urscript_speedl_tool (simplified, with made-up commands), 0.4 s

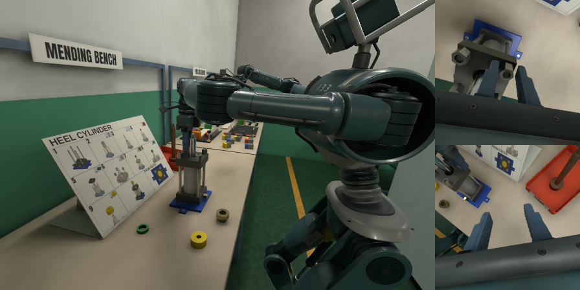R 14 121 939, -54 77 -33, -52 0 86, 49. L -98 238 722, 0 100 -1, 13 1 99, 27. Base. Camera 430, 2 30 95, 100 -5 0

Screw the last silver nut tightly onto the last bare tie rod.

right: speedl(in_tool([0.000, 0.000, 0.000, 0.00, 0.00, 0.00]), a=5)
right: rq_move(141)
left: speedl(in_tool([0.000, 0.000, 0.000, 0.00, 0.00, -0.81]), a=5)
left: rq_move(192)
set_base([0.000, 0.000, 0.000])
